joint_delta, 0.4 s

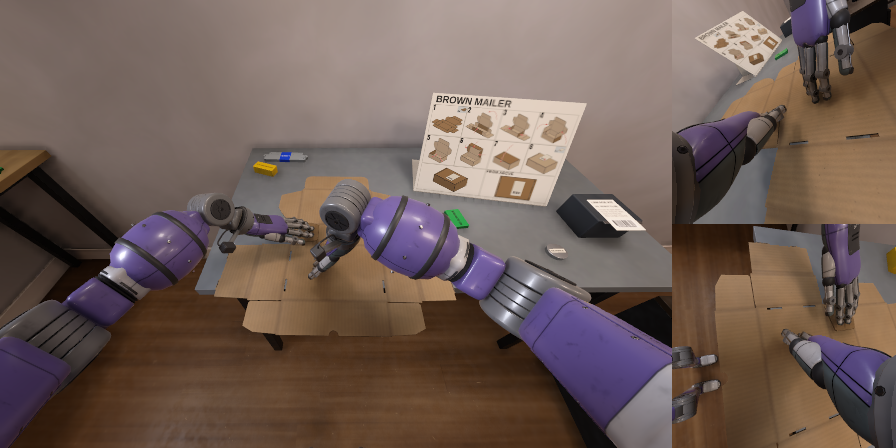R joints 66 18 -64 97 49 -100 20, 390 -24 873, -40 -41 -82, 58 58 -57, 31, tips 55 104 74, 27 143 97, 4 156 98, -18 145 97. L joints 54 36 -42 79 71 -60 -42, 520 157 825, 0 0 -100, -49 87 0, 28, tips 55 -104 75, 27 -142 100, 4 -153 102, -18 -145 97. Torso joints 482. Base. Head 0 49. Camera 137 -1 1370, 66 0 -75, 0 -100 0

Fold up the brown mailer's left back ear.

R505487494468510487492497t500500500i500500500m500494508 L508572541533566450465501t500500500i500498496m500501501
